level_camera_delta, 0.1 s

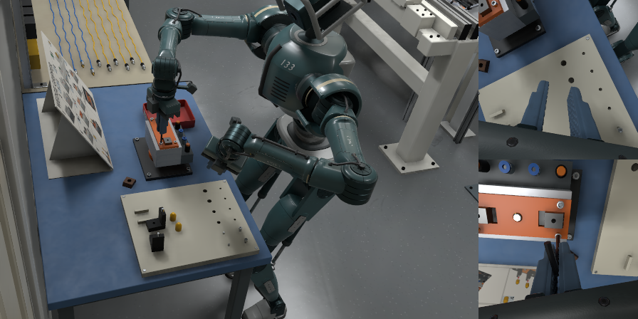R -96 1003 1276, 0 100 0, 61 0 -79, 5. L 70 999 1123, -17 88 45, 91 31 -26, 24. Base. Camera 1155, 9 65 76, 99 -13 0

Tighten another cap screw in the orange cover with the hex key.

R500503500500555499495 L500500500 B500500500
